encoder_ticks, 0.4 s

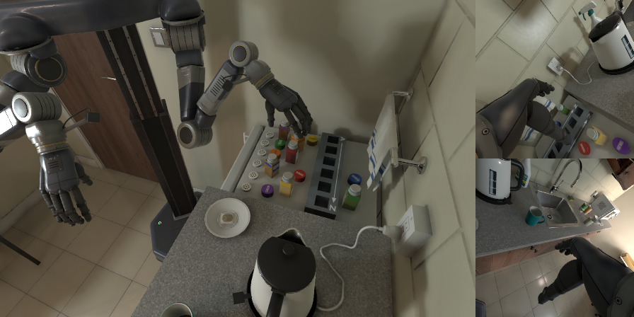R joints 52 63 -78 127 40 -97 59, 425 -159 302, 0 0 -100, 100 0 0, 96, tips 15 -12 123, 21 106 124, 4 106 125, -13 107 122, -28 104 102. L joints -14 36 56 130 -13 -100 -38, 404 399 331, 16 19 -97, -91 -36 -22, 96, tips 15 12 123, 21 -106 124, 4 -106 125, -13 -107 122, -28 -104 102. Torso joints 748. Base. Camera 910 113 791, -68 18 -71, 32 94 -7
2644,2768,1157,3493,2499,939,2714,96,15,-12,123,21,106,124,4,106,125,-13,107,122,-28,104,102,1886,2455,2688,3528,1903,909,1614,96,15,12,123,21,-106,124,4,-106,125,-13,-107,122,-28,-104,102,748,0,0,2048

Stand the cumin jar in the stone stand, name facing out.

2643,2769,1159,3493,2501,938,2714,96,15,-12,123,21,106,124,4,106,125,-13,107,122,-28,104,102,2117,2384,2493,3478,1953,935,1743,96,15,12,123,21,-106,124,4,-106,125,-13,-107,122,-28,-104,102,748,0,0,2048
